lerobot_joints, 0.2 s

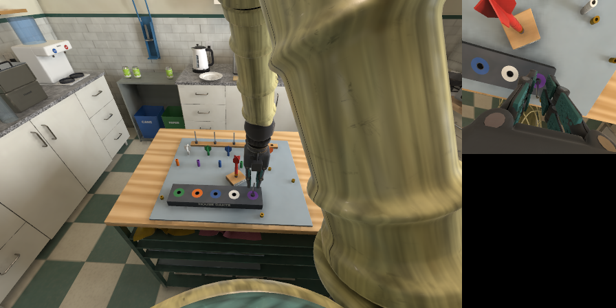R joints 152 -10 -15 135 39 -26 -18, 519 -285 110, -1 0 -100, -44 -90 1, 20. Torso joints 679. Base. Head -23 41. Camera 128 -32 635, 70 -29 -66, -38 -92 0
{"j1.pos": 152.1, "j2.pos": -10.5, "j3.pos": -14.7, "j4.pos": 134.6, "j5.pos": 38.8, "j6.pos": -25.6, "j7.pos": -18.4, "grip.pos": 18, "t1.pos": 678.7, "forward.pos": 0.0, "left.pos": 0.0, "turn_left.pos": 0.0, "pan.pos": -22.5, "tilt.pos": 41.0}

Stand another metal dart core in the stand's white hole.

{"j1.pos": 152.1, "j2.pos": -10.5, "j3.pos": -14.7, "j4.pos": 134.5, "j5.pos": 38.8, "j6.pos": -25.7, "j7.pos": -18.4, "grip.pos": 18, "t1.pos": 678.7, "forward.pos": 0.0, "left.pos": 0.0, "turn_left.pos": 0.0, "pan.pos": -22.5, "tilt.pos": 41.1}
